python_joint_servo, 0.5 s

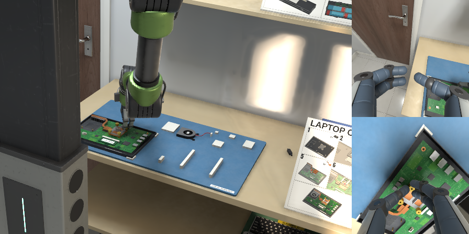R joints -34 12 72 8 -48 166, 500 73 898, -4 -3 -100, -72 -69 5, 2, tips 0 -10 145, 12 8 147, -12 9 146. L joints 42 -13 129 57 -96 58, 461 371 1147, 71 15 -68, 18 -98 -2, 12, tips 0 15 129, 12 -14 130, -12 -14 131. Torso joints 814. Base. Camera -997 -737 1854, 82 33 -47, 41 -91 7
right.servo_j([-0.590, 0.213, 1.256, 0.147, -0.833, 2.902])
right.gripper.move(0.002)
right.move_thumb(0.000, -0.010, 0.145)
right.move_index(0.012, 0.008, 0.147)
right.move_middle(-0.012, 0.009, 0.146)
left.servo_j([0.732, -0.219, 2.256, 0.988, -1.682, 1.008])
left.gripper.move(0.012)
left.move_thumb(0.000, 0.015, 0.129)
left.move_index(0.012, -0.014, 0.130)
left.move_middle(-0.012, -0.014, 0.131)
torso.move(0.814)
base.move(0.000, 0.000, 0.000)

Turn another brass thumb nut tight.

right.servo_j([-0.593, 0.209, 1.262, 0.139, -0.836, 2.906])
right.gripper.move(0.010)
right.move_thumb(0.000, -0.014, 0.146)
right.move_index(0.012, 0.013, 0.147)
right.move_middle(-0.012, 0.013, 0.147)
left.move_middle(-0.012, -0.014, 0.130)
